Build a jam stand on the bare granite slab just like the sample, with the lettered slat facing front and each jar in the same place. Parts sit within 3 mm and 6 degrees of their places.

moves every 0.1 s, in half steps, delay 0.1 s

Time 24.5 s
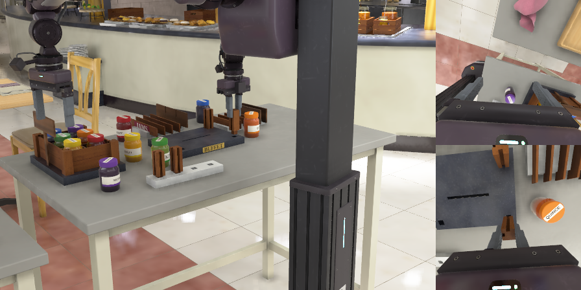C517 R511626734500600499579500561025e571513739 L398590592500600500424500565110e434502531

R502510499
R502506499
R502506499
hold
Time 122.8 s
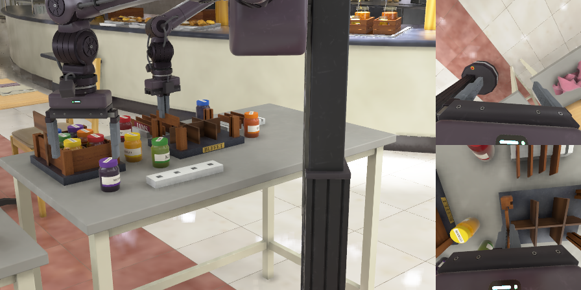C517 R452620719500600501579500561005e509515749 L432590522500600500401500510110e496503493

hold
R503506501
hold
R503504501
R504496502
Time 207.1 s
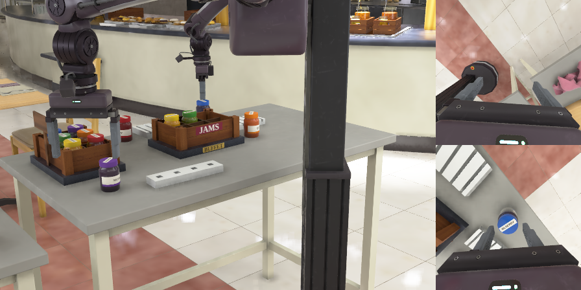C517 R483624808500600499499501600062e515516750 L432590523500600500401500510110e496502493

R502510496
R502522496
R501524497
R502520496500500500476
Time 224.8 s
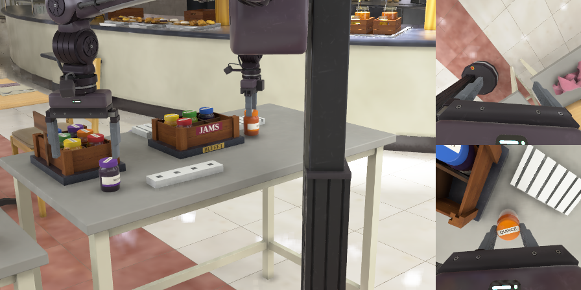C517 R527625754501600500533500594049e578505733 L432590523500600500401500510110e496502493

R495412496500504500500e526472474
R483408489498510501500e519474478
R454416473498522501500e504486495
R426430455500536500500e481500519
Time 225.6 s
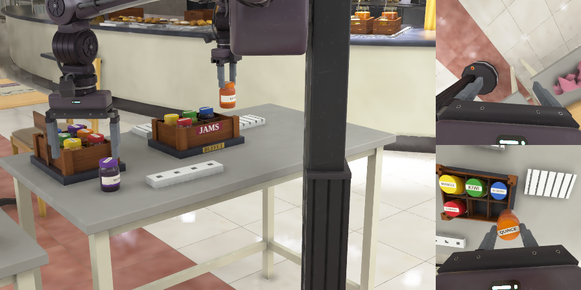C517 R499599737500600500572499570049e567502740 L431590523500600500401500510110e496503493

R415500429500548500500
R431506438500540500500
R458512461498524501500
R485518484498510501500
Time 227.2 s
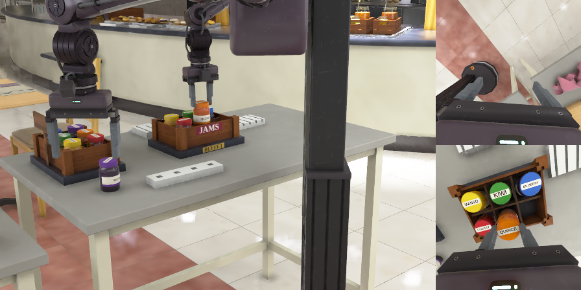C517 R483615724501600500589499545049e540507751 L432590523500600500401500510110e496503493

R503542501
R502530499
R502518499
R504510499500500500514
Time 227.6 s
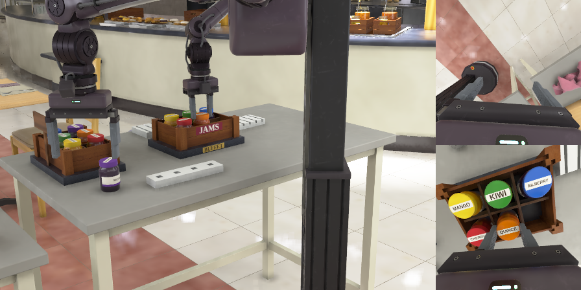C517 R483624724501600500589499545049e536509752 L432590523500600500401500510110e496503493

hold
R502500499
hold
hold
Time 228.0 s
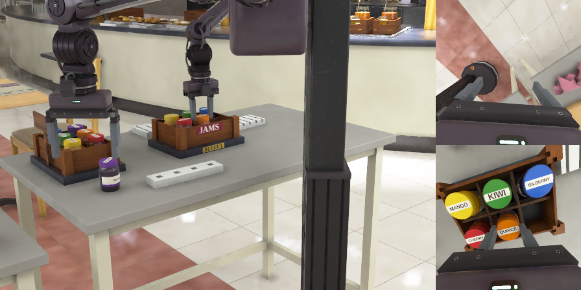C517 R483624724501600500589499545063e535509752 L432590523500600500401500510110e496503493

hold
hold
R503498501
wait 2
R501482502
R500466500
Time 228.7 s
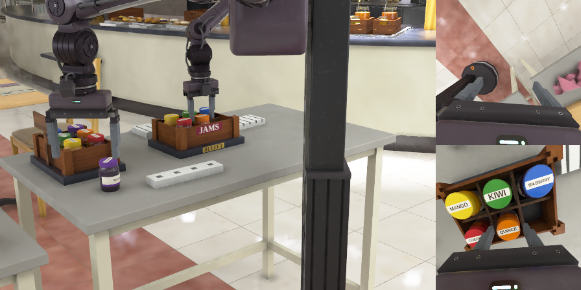C517 R484624724501600500589499545063e536508751 L432590523500600500401500510110e496503493

R498462494
R495468484
R477482458
R453494428500498500500
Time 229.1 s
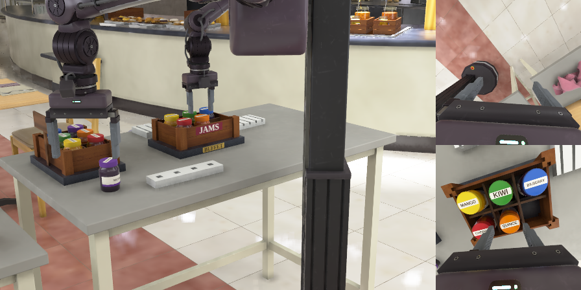C517 R482616722500600500589499545063e535508752 L432590523500600500401500510110e496503493

R438500404
R428500394500498500500e365536488
R428500389e357532471
R431498390500498500500e361532455
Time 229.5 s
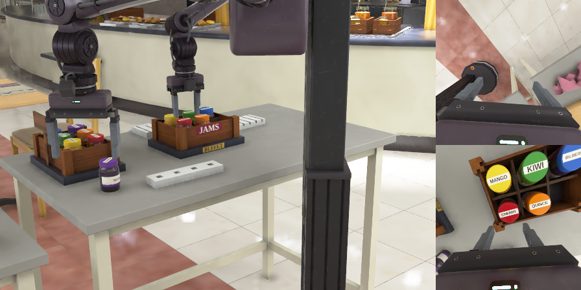C517 R467616700500600500589499546063e508516749 L431590523500600500401500510110e496503493

R435498389500496500500e368532440
R433498391e375522429
R431498390
R430498388498498501500e393506405
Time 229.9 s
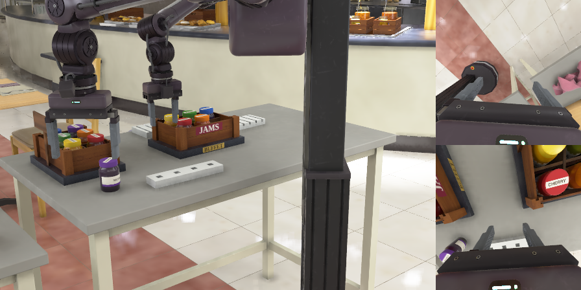C517 R452616675501600501588499548063e480522733 L432590522500600500401500510110e496503493

R430500388498496501500e404496400
R427498392
R430498393500498500500
R433502393
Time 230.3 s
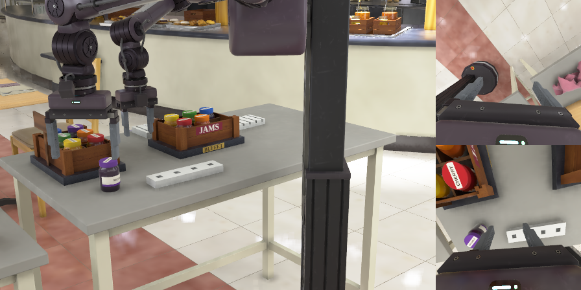C517 R433616647501600500587499549063e462522710 L431590522500600500401500510110e496503493

R438516402498496501500
R449530418
R468536451
R488532482
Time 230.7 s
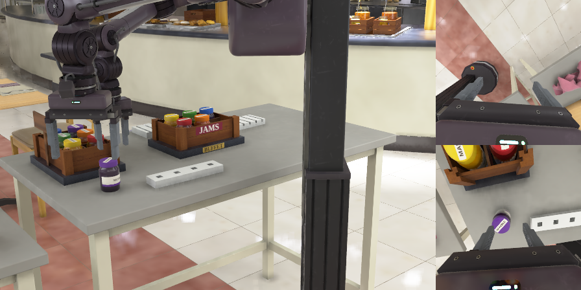C517 R422622629501600500586499551063e456526689 L431591522500600500401500510110e496503493

R497516499
R502504503
hold
hold
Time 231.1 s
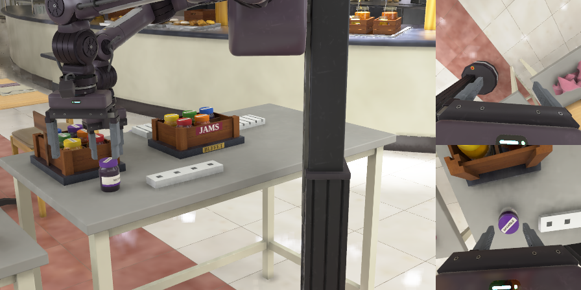C517 R421624629501600500586500551063e456527687 L432590523500600500401500510110e496503493

R501510502
R502522503
R502524503
R502520503501500502475
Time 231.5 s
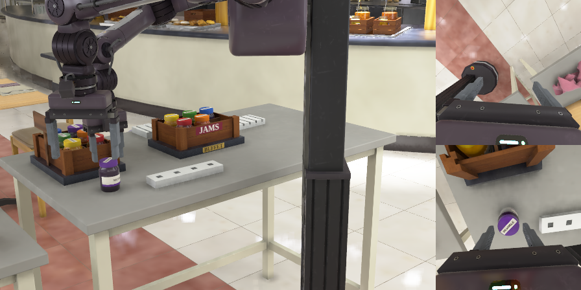C517 R421628629501600500586499551063e456529686 L432590522500600500401500510110e496503493

R504512502
R504504502
hold
hold
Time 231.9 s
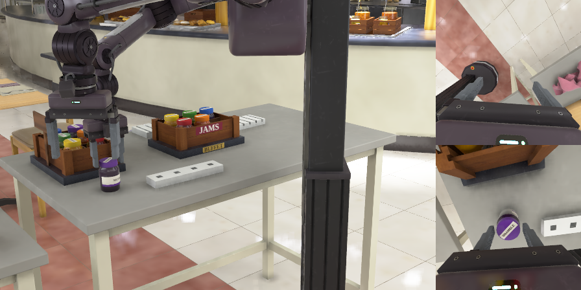C517 R421630629500600501586500551049e457530686 L432590522500600500401500510110e496503493

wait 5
R502498503
R503498505
hold
hold
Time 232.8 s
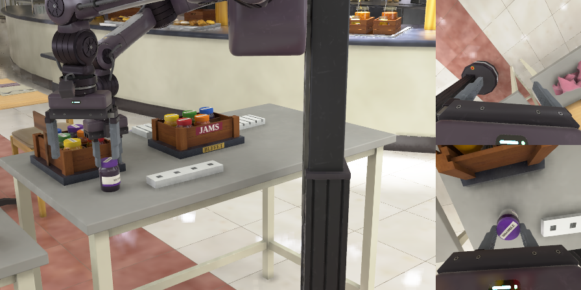C517 R421630629500600500586500551049e457530686 L432590522500600500401500510110e496503493

hold
R501494502
R501488502
R503476501
R505464504
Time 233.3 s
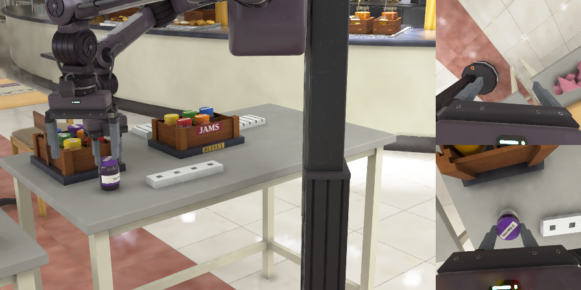C517 R421628629500600501586500551049e456529687 L431590522500600500401500510110e496503493

R509456511e496476517
R518454524498504501500e498476530
R536456555500510500500e510476567
R553458585500514500500e522466596
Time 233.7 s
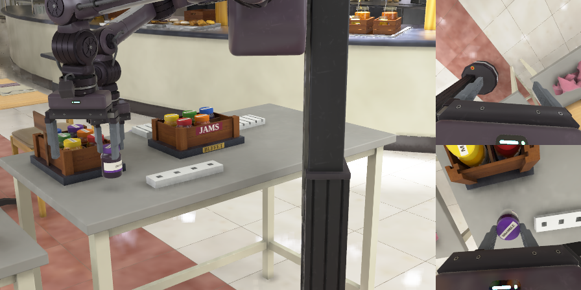C517 R425619635500600500588500548049e457524697 L432591522500600500401500510110e496503493

R568458604499518498500e534460607
R575456611499520498500e545450606
R577456610502518499500e556450600
R577458607502518499500e572462599
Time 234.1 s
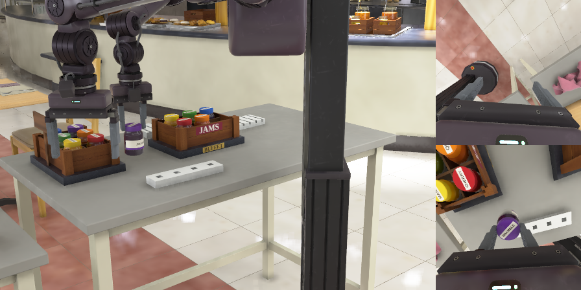C517 R440609659499600500594501535049e468513721 L432590523500600500401500510110e496503493

R580458608501520497500e589474597
R578458609499520498500e607474595
R578460609500518500500 Le494496502
R581466610502518499500
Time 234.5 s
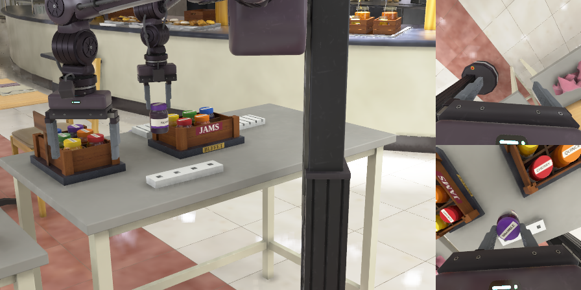C517 R457601682500600500598500521049e492508743 L432591522500600500401500510110e497503493

R581476610502520499500
R583490608500520500500
R583494606500520500500
R584496603502520499500
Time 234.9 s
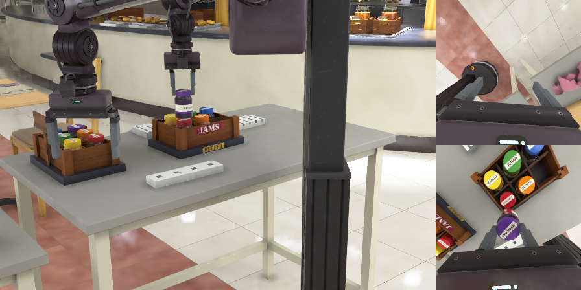C517 R474597706500600500600500506049e528508752 L432590523500600500401500510110e496502493

R584498603502518499500
R583500601500518500500e639478464 Le495498503
R577506593500518500500e605460460
R567512581502514499500
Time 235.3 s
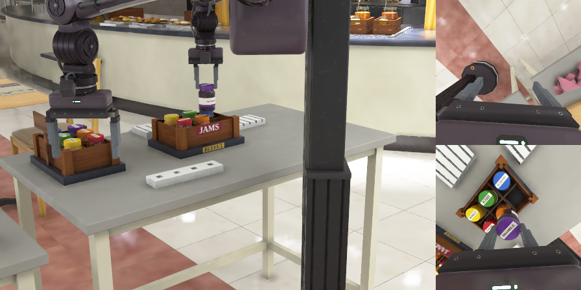C517 R494599730500600500600500490049e560505745 L432590523500600500401500510110e496502493

R542518549503510501500
R519522521
R506514506
R503504501
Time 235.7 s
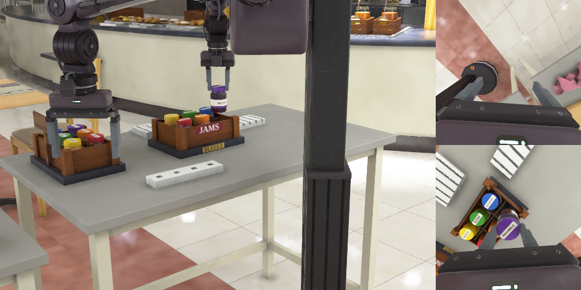C517 R498603735500600501599500487049e565502742 L431590523500600500401500510110e496502493

hold
hold
hold
hold
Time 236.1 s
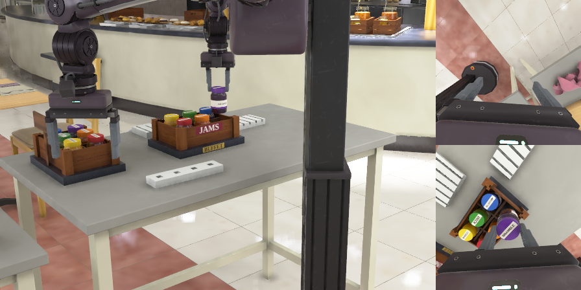C517 R498603735500600501599500487049e565502742 L432590523500600500401500510110e496502493

R501498497
R499498496
hold
hold
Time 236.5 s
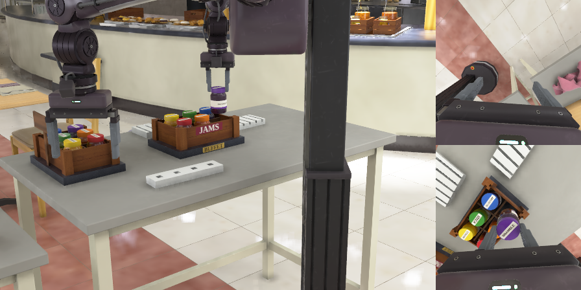C517 R498603735500600501599500487049e564502742 L432590523500600500401500510110e496502493

hold
R503510498
R502526499
R502542499
R502552499
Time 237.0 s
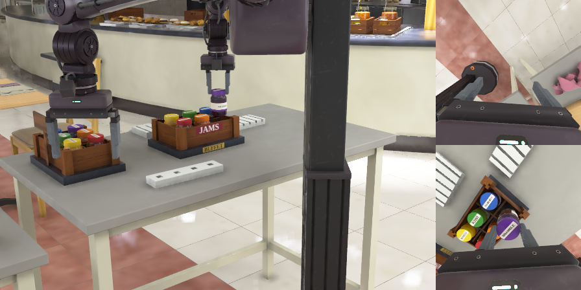C517 R498607735500600501599500487049e562503744 L432590523500600500401500510110e496502493

R502558499e468514516
R503556501
R504542499
R504528499
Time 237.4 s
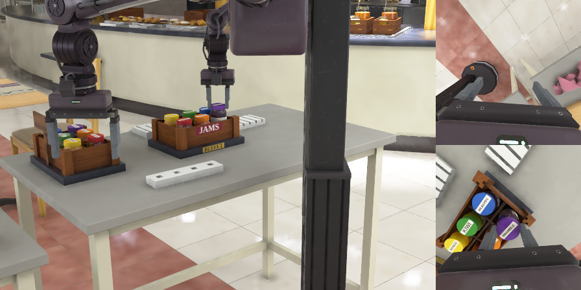C517 R498620735500600501599500487049e555505747 L432590523500600500401500510110e496503493

R502518499
R503510498499500498514
R502504499
R502500499
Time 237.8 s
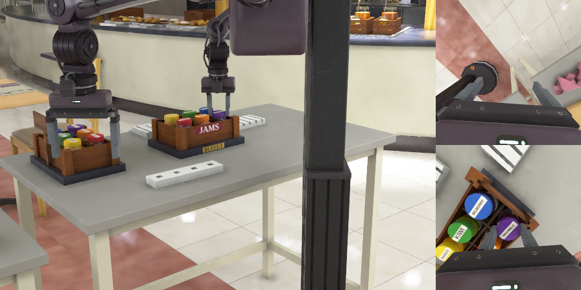C517 R498624735501600500599499487049e552505748 L432590523500600500401500510110e496503493

hold
hold
hold
hold
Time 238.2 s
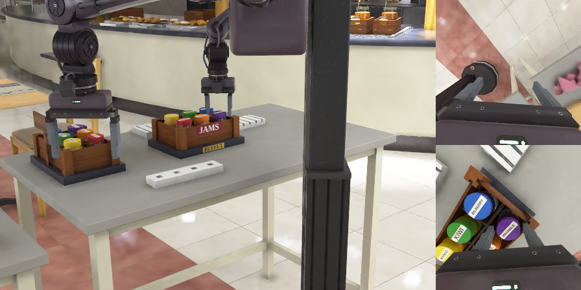C517 R498624735501600500599499487063e552505748 L432590523500600500401500510110e496503493

hold
R502490499
R503474501
R502442499
R502414499e548492478
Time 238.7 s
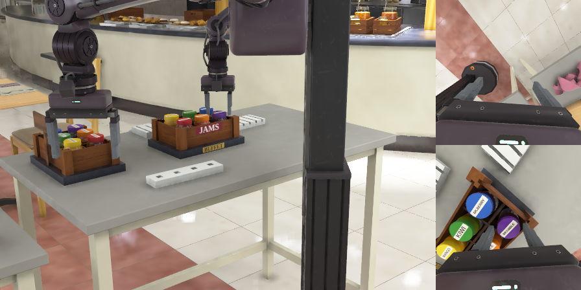C517 R498620735501600500599499487063e557504746 L432590523500600500401500510110e496503493

R500402493e549494476 Le496496501
R495406482500500500500e531498485
R478434455e486498507
R461466425e440500529
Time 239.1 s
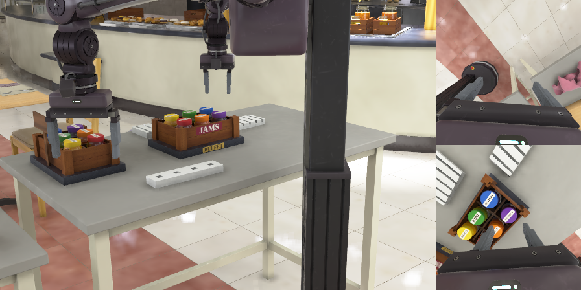C517 R496599730500600500599500487063e562503743 L432590523500600500401500510110e496502493

R447486403
R442496392
R442500390
R444500388
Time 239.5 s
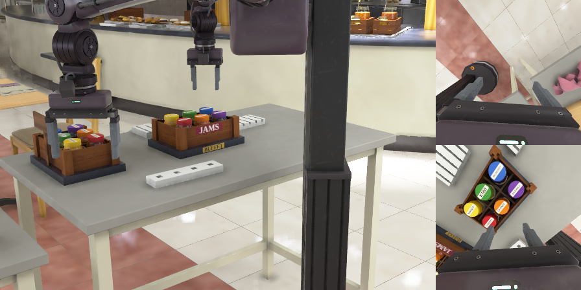C517 R484597710500600501599500487063e536507751 L431590523500600500401500510110e496502493

R446498387
R446498387e329522475
R444500388e330496456
R445498393e339468433 Le495494503
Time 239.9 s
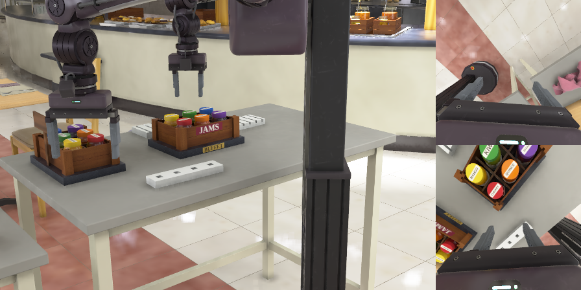C517 R471597685500600501599500487063e499511746 L432590523500600500401500510110e496502493

R451498403e365454425 Le495496503
R460500421e399452425
R478504452e442466452
R494508483e476484478
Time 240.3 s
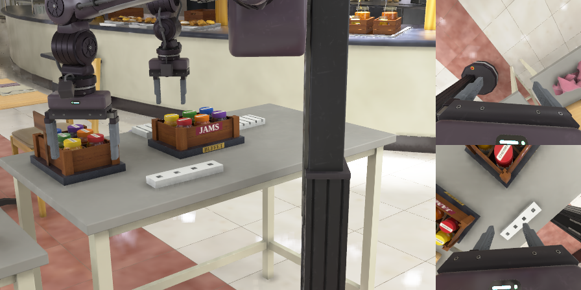C517 R461598665500600501599500487063e476502731 L431591522500600500401500510110e496502493

hold
R502502503
hold
hold
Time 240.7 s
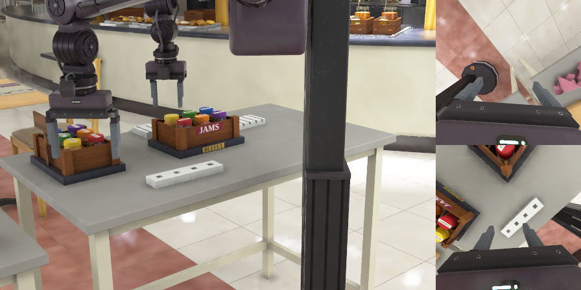C517 R460599665500600501599500487063e475502730 L432590523500600500401500510110e496501493

hold
hold
hold
hold
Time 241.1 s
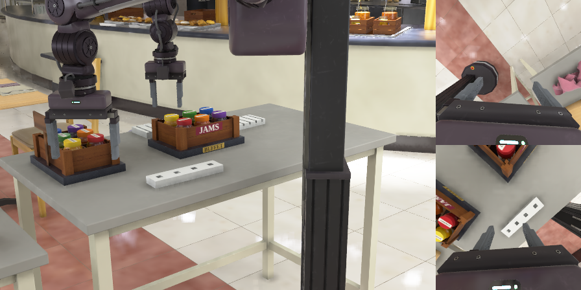C517 R460598664500600501599500487063e475502730 L432590522500600500401500510110e496501493

hold
hold
hold
hold
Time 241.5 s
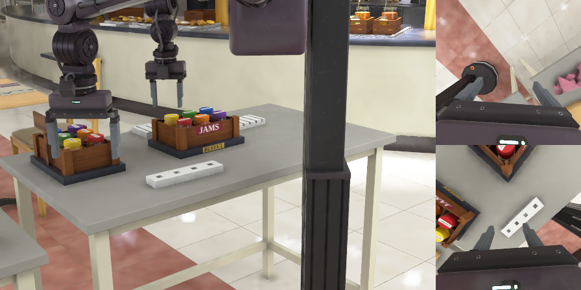C517 R460598664500600501599500487063e475502730 L432590522500600500401500510110e496501493

hold
R504500502
hold
hold
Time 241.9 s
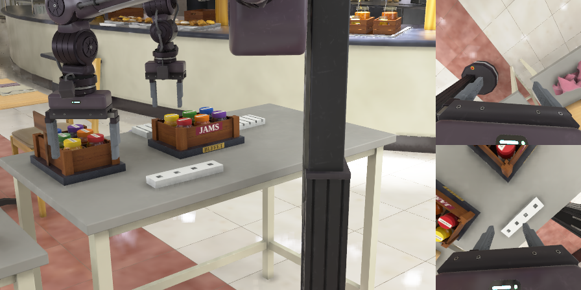C517 R460599664500600501599500487063e475502730 L432590522500600500401500510110e496501493

hold
hold
hold
hold
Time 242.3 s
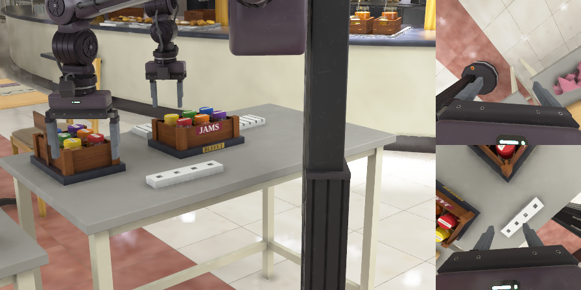C517 R460599664500600501599500487063e475502730 L432590522500600500401500510110e496501493

done
